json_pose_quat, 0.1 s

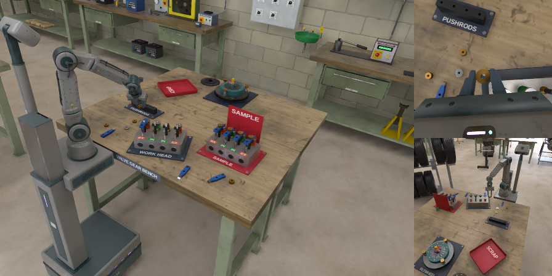R 438 -100 1161, 45 21 -87, 41 -91 0, 28. Base. Camera -781 -1297 2050, 72 42 -55, 54 -84 6
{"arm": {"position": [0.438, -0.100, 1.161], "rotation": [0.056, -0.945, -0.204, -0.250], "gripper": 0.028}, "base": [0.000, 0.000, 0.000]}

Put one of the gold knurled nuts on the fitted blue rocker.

{"arm": {"position": [0.405, -0.142, 1.165], "rotation": [0.054, -0.947, -0.199, -0.246], "gripper": 0.017}}
